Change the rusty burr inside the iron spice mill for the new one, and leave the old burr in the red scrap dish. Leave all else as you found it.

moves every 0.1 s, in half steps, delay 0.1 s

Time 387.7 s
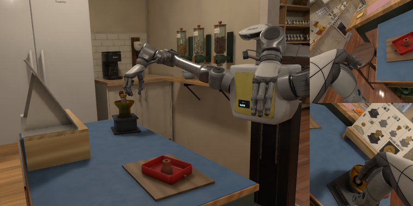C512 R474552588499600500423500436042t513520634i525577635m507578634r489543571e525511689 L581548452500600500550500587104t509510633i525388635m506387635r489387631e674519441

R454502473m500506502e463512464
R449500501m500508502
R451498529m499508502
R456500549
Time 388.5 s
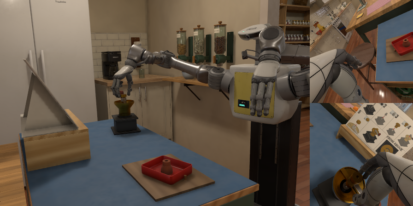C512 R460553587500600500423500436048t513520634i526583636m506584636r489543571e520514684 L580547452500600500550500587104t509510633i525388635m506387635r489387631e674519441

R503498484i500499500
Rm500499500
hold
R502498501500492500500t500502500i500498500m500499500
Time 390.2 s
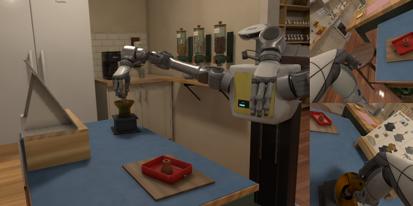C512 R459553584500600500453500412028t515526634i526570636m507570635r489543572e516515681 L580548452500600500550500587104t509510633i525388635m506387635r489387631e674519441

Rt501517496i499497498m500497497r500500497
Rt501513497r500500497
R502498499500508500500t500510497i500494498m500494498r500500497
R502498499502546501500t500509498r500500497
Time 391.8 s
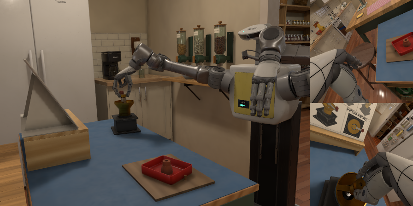C512 R459553584500600500401500517024t515530634i526569635m506571635r489546560e506517666 L581548452500600500550500587104t509510633i525388635m506387635r489387631e674519441

R502498499502562501500t500516496
R504498499502524501500t500517496
Rt500516495
Rt500516496
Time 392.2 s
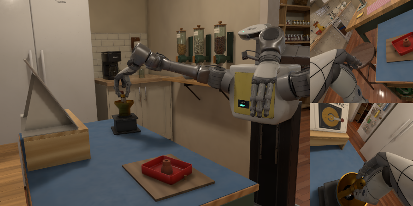C512 R459553583500600500415500553024t515530634i526569635m506571635r489547560e503516656 L580548452500600500550500587104t509510633i525388635m506387635r489387631e674519441

Rt500516496m500490497
R503498503t500515496
Rt500516496
Rt499516496
R502498501t499516495
Rt499516495
R503498503t499516495
Rt499516495
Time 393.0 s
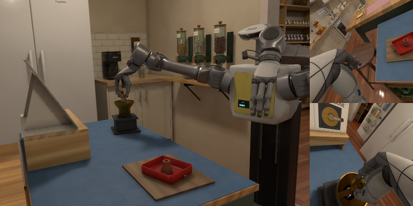C512 R459553583500600500415500553024t515530634i526569635m507571635r489547560e502516656 L580548452500600500550500587104t509510633i525388635m506387635r489387631e674519441

Rt499513496i499494498m500492497
Rt500506499i499498499m500497499
Rt500500501i500501500m500501500
Rt500499500
Ri500501500m500501500
Rt500500499
Rt500498500i500502500m500502500
Rt499495500i499507500m500505500r500499502
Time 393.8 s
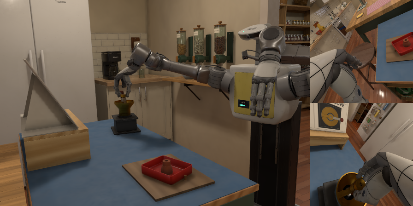C512 R459553584500600500415500553029t515528634i526571635m507573636r489547560e503516656 L580548452500600500550500587104t509510633i525388635m506387635r489387631e674519441

Rt499491500i499511500m500508500r500498506
Rt499493500i499508500r500497507
Ri500504500r500498507
Rt500499500r500499505
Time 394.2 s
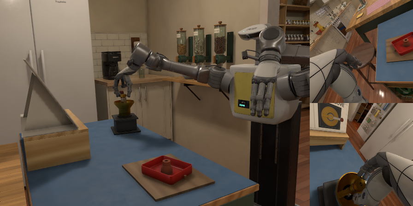C512 R459553584500600500415500553046t514520634i525581635m507581636r489544567e503516656 L580548452500600500550500587104t509510633i525388635m506387635r489387631e674519441

hold
Rr500500502
hold
hold
R502476501t500498500i500503500m500503500e502484494
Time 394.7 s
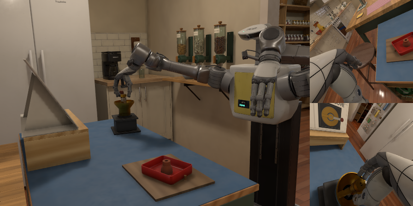C512 R459553584500600500415500553046t513519634i526582635m507582636r489543571e503516656 L580548452500600500550500587104t509510633i525388635m506387635r489387631e674519441

R506452502500496500500t499494500i500506500m500506500e509466498
R518434503500484500500t499494500i500506500m500507500e519454512
R534428504500470500500i500504500e524458524
R557434505500464500500e526470533
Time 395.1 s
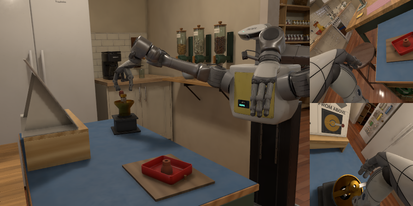C512 R462543584500600500411500546058t513514634i526587635m507588636r489544571e505510657 L580548452500600500550500587104t509510633i525388635m506387635r489387631e674519441

R574446506500464500500
R567462506500470500500
R551474503501478498500
R529486502501488498500
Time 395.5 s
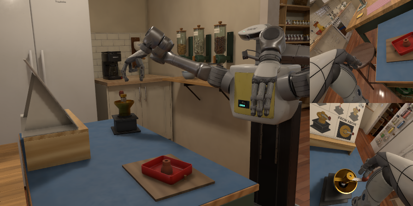C512 R475533585499600500403499523059t512513634i526588635m507589636r489544571e510505665 L581547452500600500550500587104t509510633i525388635m506387635r489387631e674519441

R510494501
hold
hold
hold
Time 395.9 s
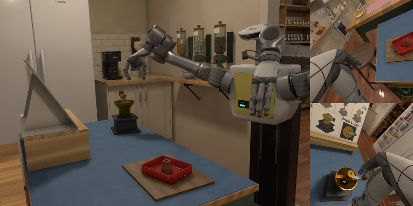C512 R477532585500600501402500520060t512513634i526588635m507589636r489544571e511504666 L580548452500600500550500587104t509510633i525388635m506387635r489387631e674519441

hold
hold
hold
hold
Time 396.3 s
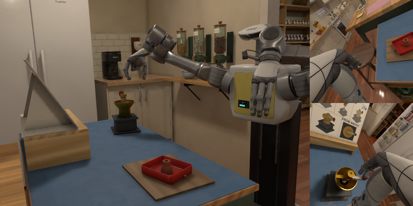C512 R477532585500600501402500520060t512513634i526588635m507589636r489544571e511504666 L580548452500600500550500587104t509510633i525388635m507387635r489387631e674519441

hold
hold
hold
hold
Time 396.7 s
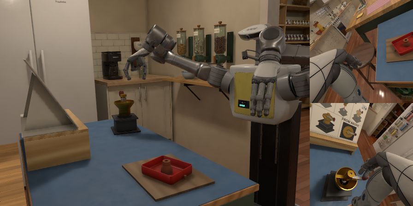C512 R477532585500600501402500520060t512513634i526588635m507589636r489544571e511504666 L580548452500600500550500587104t509510633i525388635m506387635r489387631e674519441

done
